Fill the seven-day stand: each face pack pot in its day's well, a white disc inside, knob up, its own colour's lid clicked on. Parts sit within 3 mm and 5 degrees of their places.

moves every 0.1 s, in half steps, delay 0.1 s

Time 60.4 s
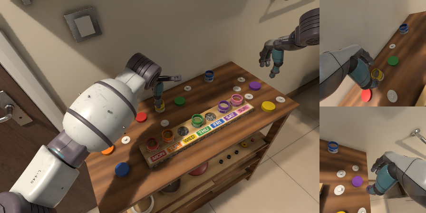C546 R601627413500600500498500600056t521519654i530596655m506596655e711568356 L484635389499600501502501400056t521480653i530404655m506404654e421595267

R431504523500518500500 L498536500
R416504529500524500500 L500534500
R409504531500530500500e386464579 L500524500t501498500i500502500m500501500
R405504531502534500500 L500514500t501494500i500506500m500505500e500500498
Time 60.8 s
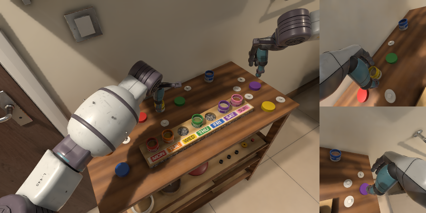C546 R586628418500600499512501599056t521519654i530596655m506596655e692563371 L484641389499600500502500400056t521480653i530404655m506404654e421599266

R405502531502534500500 Lt500491501i500509500m500508501
R404502530502534500500 L498498500t500490501i500510500m500510501
R406506529502534500500 Lt500490500i500505500m500511500
R405506531502532500500 Lt500501500i500501500m500506500
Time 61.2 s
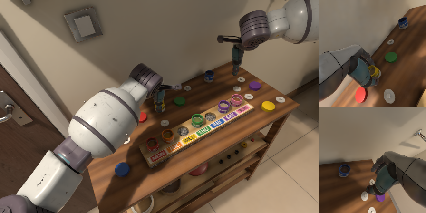C546 R567629424500600499537501593056t521519654i530596655m506596655e666558383 L484643389499600500502500400038t521471654i530413655m506413655e421598266

R407506531500528500500 Lt500496499i500504499m500501499
R418508526500522500500 Lt501486497i500510498m500503498
R435510520502514500500 L502498500t502480495i499513497m501505498
R462514513502508500500 L503492497
